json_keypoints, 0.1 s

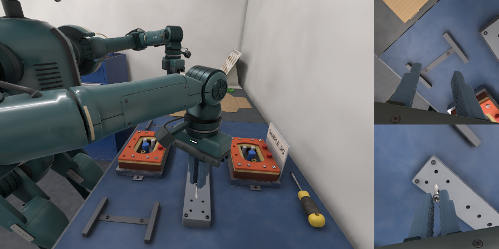R 531 -215 909, 0 0 -100, -81 59 0, 10. L 407 284 976, 0 0 -100, 60 -80 0, 42. Base. Camera 519 -551 1202, -5 90 -43, 100 7 4
{"right": {"points": [530.8, -214.8, 1028.9, 543.0, -223.6, 909.0, 519.0, -206.2, 908.9]}, "left": {"points": [407.4, 284.0, 1096.4, 425.5, 259.3, 976.4, 388.6, 308.8, 976.5]}, "base": [0.0, 0.0, 0.000]}

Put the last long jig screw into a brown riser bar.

{"right": {"points": [508.2, -200.0, 1037.9, 516.6, -203.9, 917.9, 498.7, -195.0, 918.0]}, "left": {"points": [407.4, 284.0, 1096.4, 425.5, 259.4, 976.4, 388.6, 308.8, 976.5]}, "base": [0.1, -0.1, 0.000]}
